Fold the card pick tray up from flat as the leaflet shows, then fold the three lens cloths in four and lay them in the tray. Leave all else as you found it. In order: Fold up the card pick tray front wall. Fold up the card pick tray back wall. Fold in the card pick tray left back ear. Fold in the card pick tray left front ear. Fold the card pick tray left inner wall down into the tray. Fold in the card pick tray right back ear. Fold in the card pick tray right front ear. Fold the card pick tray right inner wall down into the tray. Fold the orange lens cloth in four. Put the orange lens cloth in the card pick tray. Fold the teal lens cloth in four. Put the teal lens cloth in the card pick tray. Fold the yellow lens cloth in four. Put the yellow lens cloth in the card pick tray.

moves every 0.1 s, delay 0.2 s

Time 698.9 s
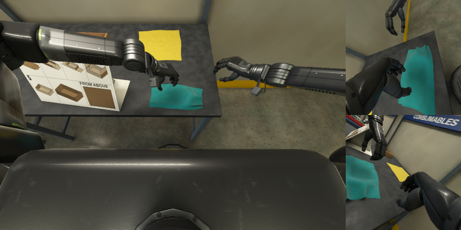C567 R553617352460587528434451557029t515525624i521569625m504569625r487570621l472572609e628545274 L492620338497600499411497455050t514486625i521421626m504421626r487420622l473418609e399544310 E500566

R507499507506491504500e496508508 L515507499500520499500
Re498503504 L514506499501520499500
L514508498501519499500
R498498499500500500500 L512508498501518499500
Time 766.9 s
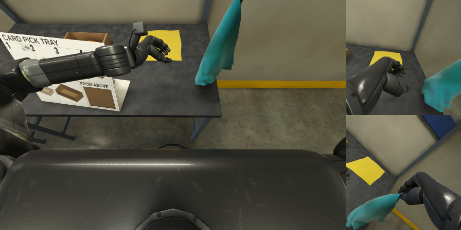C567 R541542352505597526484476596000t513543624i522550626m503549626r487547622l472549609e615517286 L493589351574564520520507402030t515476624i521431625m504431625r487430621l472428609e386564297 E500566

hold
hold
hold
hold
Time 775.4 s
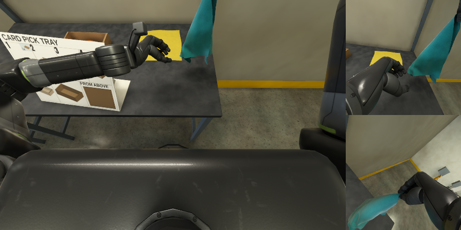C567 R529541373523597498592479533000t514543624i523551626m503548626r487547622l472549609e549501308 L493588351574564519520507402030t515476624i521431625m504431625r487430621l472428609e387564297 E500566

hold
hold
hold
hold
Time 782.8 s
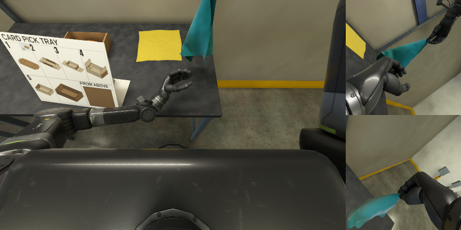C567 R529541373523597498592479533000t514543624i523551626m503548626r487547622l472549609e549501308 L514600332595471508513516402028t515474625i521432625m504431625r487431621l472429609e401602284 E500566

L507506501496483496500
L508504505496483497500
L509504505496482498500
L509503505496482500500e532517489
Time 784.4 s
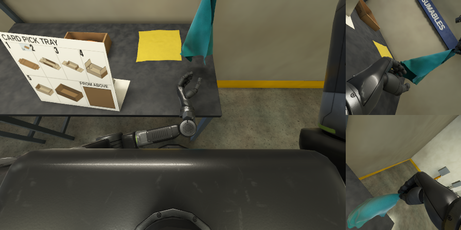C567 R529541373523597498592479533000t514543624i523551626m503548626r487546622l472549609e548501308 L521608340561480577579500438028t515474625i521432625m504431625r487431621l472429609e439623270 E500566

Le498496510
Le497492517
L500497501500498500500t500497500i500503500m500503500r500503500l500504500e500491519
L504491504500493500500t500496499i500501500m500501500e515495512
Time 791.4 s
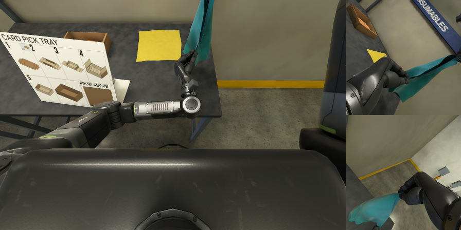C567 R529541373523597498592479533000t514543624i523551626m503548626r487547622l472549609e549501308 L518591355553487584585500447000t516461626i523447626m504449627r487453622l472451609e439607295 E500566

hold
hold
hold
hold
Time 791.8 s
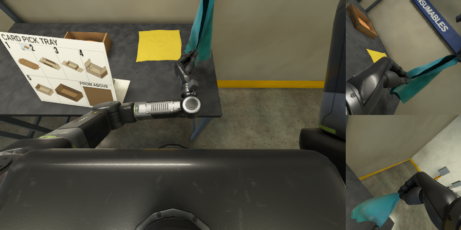C567 R529541373523597498592479533000t514543624i523551626m503548626r487547622l472549609e549501308 L518591355553487584585500447000t516461626i523447626m504449627r487453622l472451609e439607295 E500566

hold
hold
hold
hold
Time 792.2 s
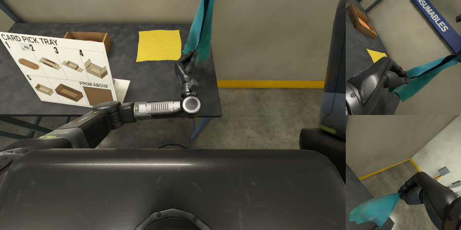C567 R529541373523597498592479533000t514543624i523551626m503548626r487547622l472549609e549501308 L518591355553487584585500447000t516461626i523447626m504449627r487453622l472451609e439607295 E500566

hold
hold
L509500501501494499500
L519502503502488499500
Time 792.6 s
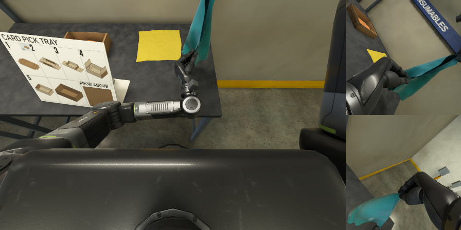C567 R529541373523597498592479533000t514543624i523551626m503548626r487547622l472549609e549501308 L518591355553487584585500447000t516461626i523447626m504449627r487453622l472451609e439607295 E500566

L527503503503485498500
L526503503503485499500i497513495
L518502501502490499500t500486495i498507497m500501498r500495501l499495501
L508501500t500501498i499495499m499490499r500486501l499488501
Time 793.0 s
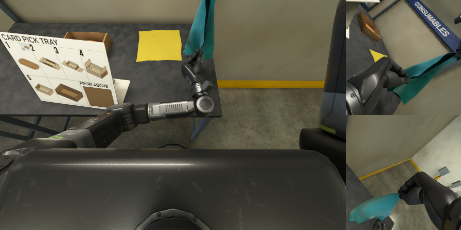C567 R529541373523597498592479533000t514543624i523551626m503548626r487547622l472549609e549501308 L525592357540484590591500460000t516461626i523447626m504449627r487453622l472451609e452608294 E500566

L501500499t500512498i500488500m500485499r500483500l500479501
L499499499t500514498i500484500m500484500r500488499l501485499
L500499499i500487499m500491500r500491499l501492499
L501500498t500505500i500495499l501497499e501497502
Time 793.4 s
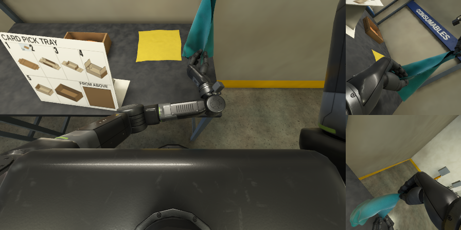C567 R529541373523597498592479533000t514543624i523551626m503548626r487547622l472549609e548501308 L528593357534483592594500466011t515466625i521441626m504438625r487439622l471435610e461607292 E500566

L500502494
L499504489
L497506485
L496507485
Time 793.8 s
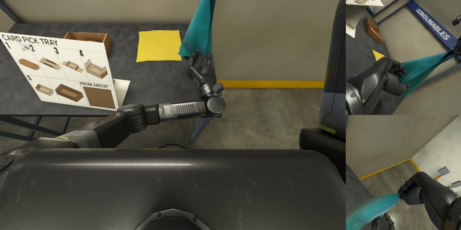C567 R529541373523597498592479533000t514543624i523551626m503548626r487547622l472549609e548501308 L528594356534483592594500465027t515474624i521432625m504432625r487432621l473430609e461607293 E500566

L493510489
L489514493
L487517495
L487516496e488506497
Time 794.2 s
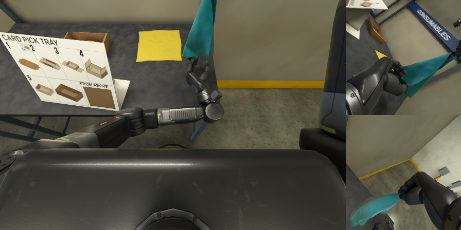C567 R529541373523597498592479533000t514543624i523551626m503548626r487547622l472549609e548501308 L527597352534483592594500465027t515474625i521432625m504432625r487432621l473430609e460609290 E500566

L491510496e492503499
L496504498
hold
hold
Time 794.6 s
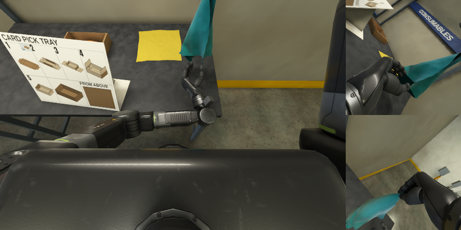C567 R529541373523597498592479533000t514543624i523551626m503548626r487547622l472549609e549501308 L523603350534483592594500465027t515474625i521432625m504432625r487432621l473430609e456612289 E500566

hold
hold
hold
hold
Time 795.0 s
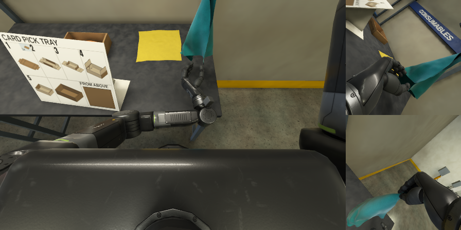C567 R529541373523597498592479533000t514543624i523551626m503548626r487547622l472549609e548501308 L523603350534483592594500465027t515474625i521432625m504432625r487432621l473430609e455612289 E500566

hold
hold
hold
hold
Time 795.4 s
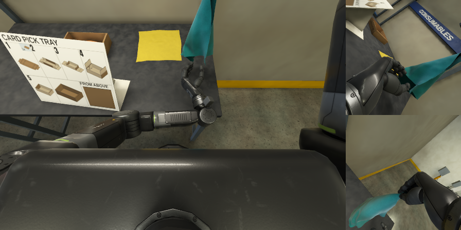C567 R529541373523597498592479533000t514543624i523551626m503548626r487547622l472549609e548501308 L523603350534483592594500465027t515474625i521432625m504432625r487432621l473430609e455612289 E500566

hold
hold
hold
hold
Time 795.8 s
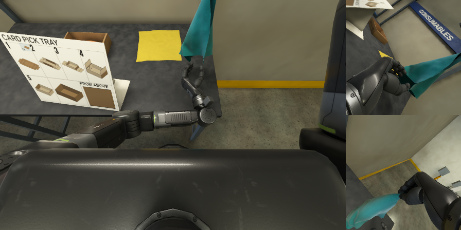C567 R529541373523597498592479533000t514543624i523551626m503548626r487547622l472549609e548501308 L523603350534483592594500465027t515474625i521432625m504432625r487432621l473430609e455612289 E500566

hold
hold
hold
hold
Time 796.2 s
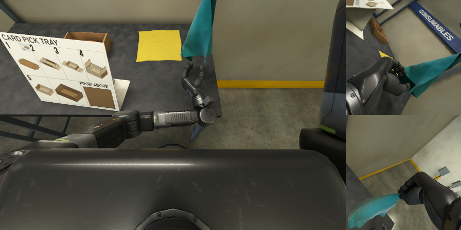C567 R529541373523597498592479533000t514543624i523551626m503548626r487547622l472549609e548501308 L523603350534483592594500465027t515474625i521432625m504432625r487432621l473430609e455612289 E500566

hold
hold
hold
hold
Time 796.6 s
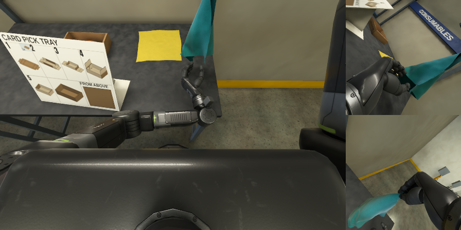C567 R529541373523597498592479533000t514543624i523551626m503548626r487547622l472549609e548501308 L523603350534483592594500465027t515474625i521432625m504432625r487432621l473430609e455612289 E500566

hold
hold
hold
hold
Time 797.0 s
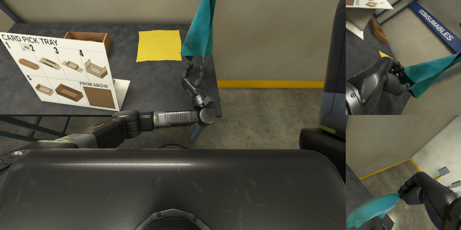C567 R529541373523597498592479533000t514543624i523551626m503548626r487547622l472549609e548501308 L523603350534483592594500465027t515474625i521432625m504432625r487432621l473430609e455612289 E500566

hold
hold
hold
hold
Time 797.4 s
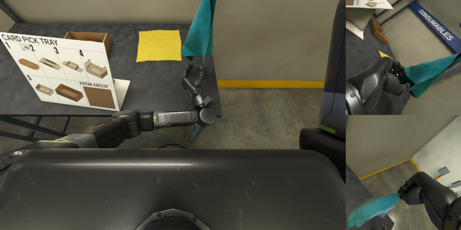C567 R529541373523597498592479533000t514543624i523551626m503548626r487547622l472549609e548501308 L523603350534483592594500465027t515474625i521432625m504432625r487432621l473430609e455612289 E500566

hold
hold
hold
hold
hold
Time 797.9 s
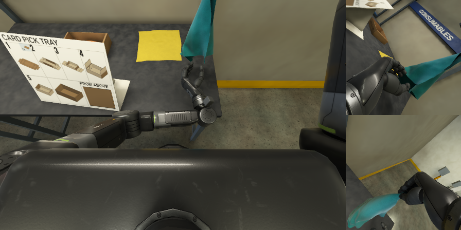C567 R529541373523597498592479533000t514543624i523551626m503548626r487546622l472549609e548501308 L523603350534483592594500465027t515474625i521432625m504432625r487432621l473430609e455612289 E500566

hold
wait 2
L499499509
L499499518
L499499525
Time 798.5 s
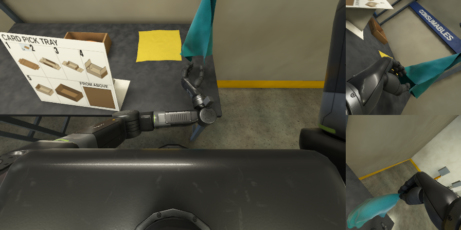C567 R529541373523597498592479533000t514543624i523551626m503548626r487547622l472549609e548501308 L523603351534483592594500465027t515474625i521432625m504432625r487432621l473430609e455612289 E500566

L501499524
L505498516e507493507
L509498507e510494505
L512498501
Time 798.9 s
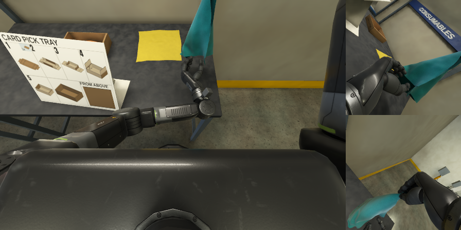C567 R529541373523597498592479533000t514543624i523551626m503548626r487546622l472549609e548501308 L523603360534483592594500466027t515474625i521432625m504432625r487432621l473430609e457610291 E500566

L512499500
L512498501
L512499501
L511498501
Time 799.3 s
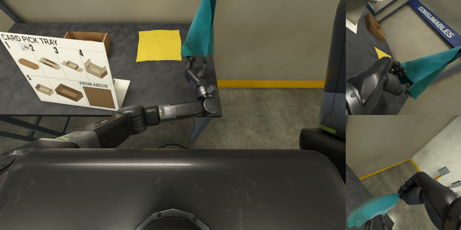C567 R529541373523597498592479533000t514543624i523551626m503548626r487547622l472549609e548501308 L527603361534483592594500465027t515474625i521432625m504432625r487432621l473430609e461608292 E500566

L510498500
L507498500
hold
hold
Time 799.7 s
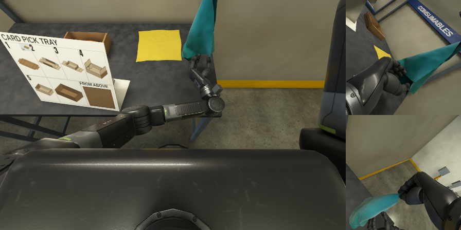C567 R529541373523597498592479533000t514543624i523551626m503548626r487547622l472549609e548501308 L532602362534483592594500465027t515474625i521432625m504432625r487432621l473430609e466607291 E500566

hold
hold
hold
L499499499
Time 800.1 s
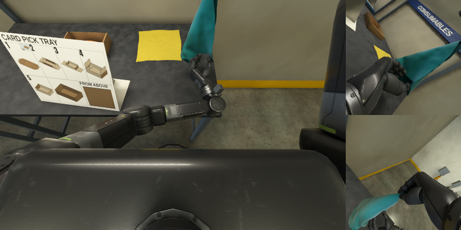C567 R529541373523597498592479533000t514543624i523551626m503548626r487547622l472549609e548501308 L532602362534483592594500465027t515474625i521432625m504432625r487432621l473430609e467606291 E500566

L498499499t500502500i500498500m500498500r500498500l500498500
L494500499503500499500t500506500i500495500m500494500r500494500l500494500
L490502499505500498500i500495500
L486503499507500497500t500504500
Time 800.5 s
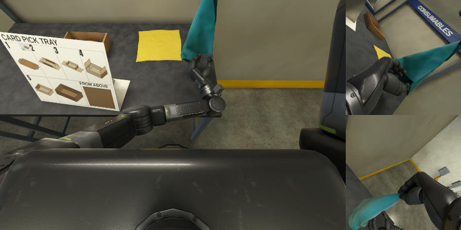C567 R529541373523597498592479533000t514543624i523551626m503548626r487547622l472549609e548501308 L532602362534483592594500465028t515475625i521431625m504431625r487431621l473429609e467606291 E500566

L485503500507501497500l500499500
L485502500507500498500e489501503
L487502500507500498500e491500503
L490501502507500497500e496498503
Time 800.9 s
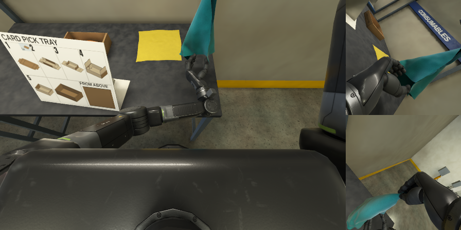C567 R529541373523597498592479533000t514543624i523551626m503548626r487547622l472549609e548501308 L527603362534474590594500465038t515480625i521427625m504427625r487426621l473424609e463608291 E500566

L493500505508500497500
L494499506508500497500
L495500506508500497500
L495500506508500497500
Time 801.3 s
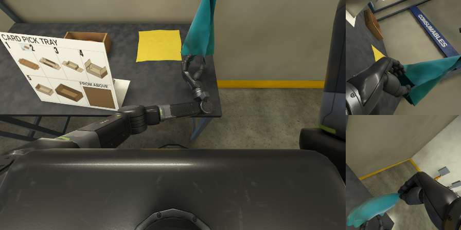C567 R529541373523597498592479533000t514543624i523551626m503548626r487547622l472549609e548501308 L524604363533464587594500465038t515480625i521427625m504426625r487426621l473424609e462607292 E500566

L496499506508500497500
L497499504
L498499501
hold
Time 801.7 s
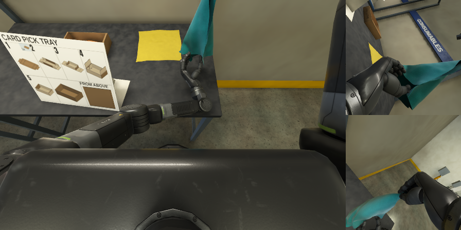C567 R529541373523597498592479533000t514543624i523551626m503548626r487547622l472549609e548501308 L522604366531454583594500465038t515480625i521427625m504426625r487426621l473424609e464606292 E500566

hold
hold
hold
hold
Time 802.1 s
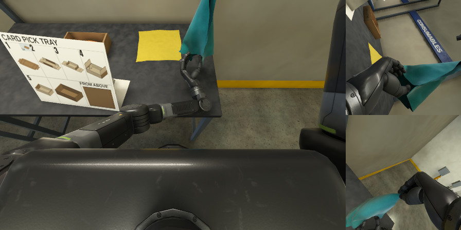C567 R529541373523597498592479533000t514543624i523551626m503548626r487547622l472549609e548501308 L522604366531453583594500465038t515480625i521427625m504426625r487426621l473424609e464606292 E500566

hold
hold
hold
hold
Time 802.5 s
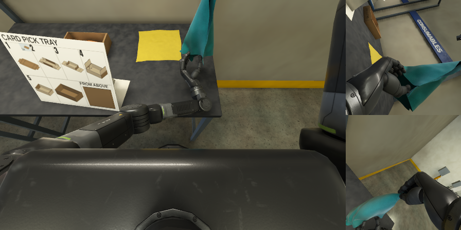C567 R529541373523597498592479533000t514543624i523551626m503548626r487547622l472549609e548501308 L522604366531453583594500465038t515480625i521427625m504426625r487426621l473424609e464606292 E500566

hold
hold
hold
hold
